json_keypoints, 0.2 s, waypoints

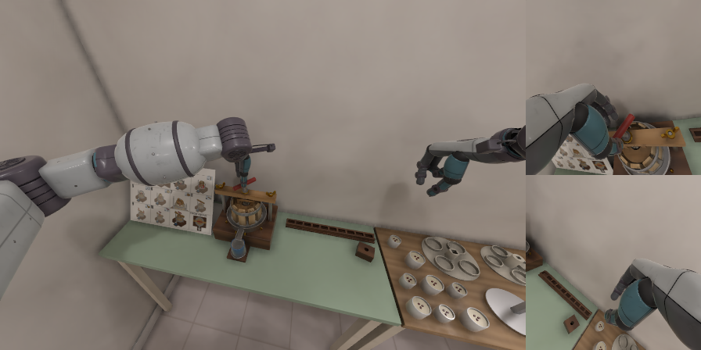R 592 -401 404, 0 1 -100, 100 9 0, 11, tips 22 36 153, 23 80 155, 8 54 93. L 692 142 302, 0 0 -100, -95 -30 0, 40, tips 21 -28 153, 34 -88 155, 9 -88 154. Base. Head 6 38. Camera 155 9 746, 78 8 -62, 11 -99 0
{"right": {"points": [591.9, -401.7, 524.4, 576.9, -402.3, 404.4, 607.6, -399.4, 404.5], "thumb": [21.6, 35.8, 153.2], "index": [23.1, 80.2, 154.7], "middle": [8.1, 53.9, 92.6]}, "left": {"points": [691.5, 142.2, 422.3, 663.3, 133.3, 302.2, 720.2, 151.0, 302.3], "thumb": [21.2, -28.1, 153.4], "index": [33.6, -88.2, 154.8], "middle": [8.8, -88.0, 154.3]}, "base": [0.0, 0.0, 0.000], "head": [0.106, 0.667]}

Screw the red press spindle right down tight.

{"right": {"points": [592.1, -401.7, 524.3, 576.8, -402.0, 404.3, 607.9, -399.4, 404.4], "thumb": [22.3, 35.9, 153.4], "index": [22.1, 80.8, 154.1], "middle": [8.0, 53.9, 92.6]}, "left": {"points": [691.6, 142.1, 418.1, 664.0, 131.1, 298.1, 719.6, 153.1, 298.2], "thumb": [21.3, -27.8, 153.4], "index": [33.6, -87.7, 154.7], "middle": [8.7, -88.1, 154.2]}, "base": [-0.1, -0.1, 0.000], "head": [0.098, 0.669]}
